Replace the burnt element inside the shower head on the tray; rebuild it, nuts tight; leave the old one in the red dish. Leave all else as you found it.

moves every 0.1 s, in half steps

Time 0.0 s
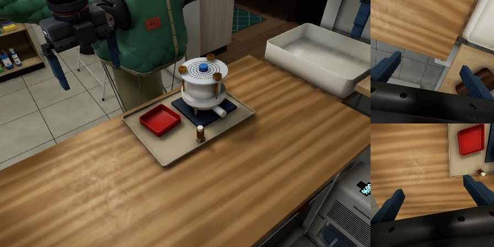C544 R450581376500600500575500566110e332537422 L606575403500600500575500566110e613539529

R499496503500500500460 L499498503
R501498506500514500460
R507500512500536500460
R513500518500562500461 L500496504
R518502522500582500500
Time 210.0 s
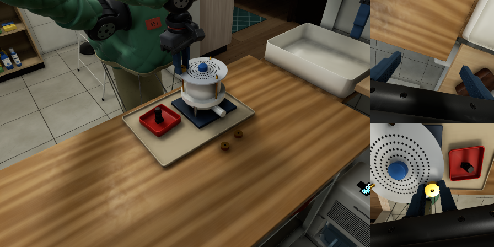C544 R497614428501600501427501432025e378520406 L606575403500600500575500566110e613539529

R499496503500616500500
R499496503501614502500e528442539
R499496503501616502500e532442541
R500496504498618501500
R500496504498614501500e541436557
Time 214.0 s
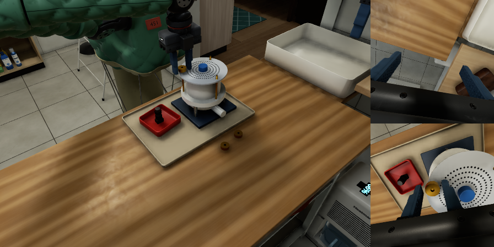C544 R497614428500600500582500557036e378547390 L606575404500600500575500566110e613539529

hold
hold
hold
R499498503500500500477
hold
hold
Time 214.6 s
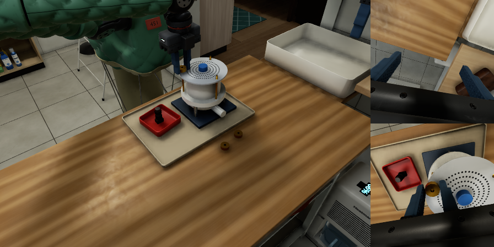C544 R497614429500600500579500561026e378548390 L606575404500600500575500566110e613539529

hold
hold
hold
R501496502498524501500
R501496502498570501500e511488503
R501496502498604501500
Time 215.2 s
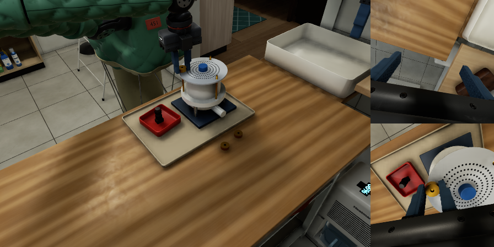C544 R497614429500600500594500534025e378546390 L606575404500600500575500566110e613539529

R499496503498616501500e508476509
R499496503498618501500
R499496503500618500500e507472512
R499496503500616500500
R499496503500618500500e509470515
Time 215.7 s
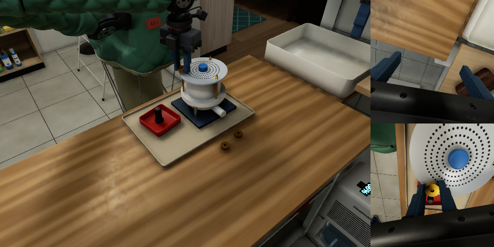C544 R497614429500600501575500434025e377538394 L606575404500600500575500566110e613539529

R499496503501618502500
R499496503501614502500e512468516
R499496503499616503500
R499496503499614503500e516462518
R499496503500616500500
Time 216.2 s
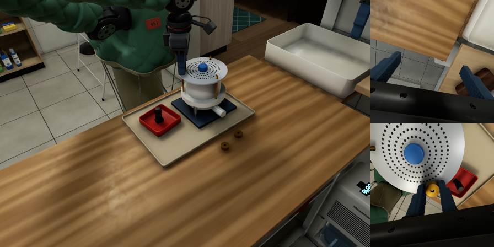C544 R497614428500600501482501402025e378528400 L606575404500600500575500566110e613539529

R499496503500614500500e513460525
R499496503500616500500
R499496503500614500500e520452530
R500496504501616502500
R500496504501616502500e527446537
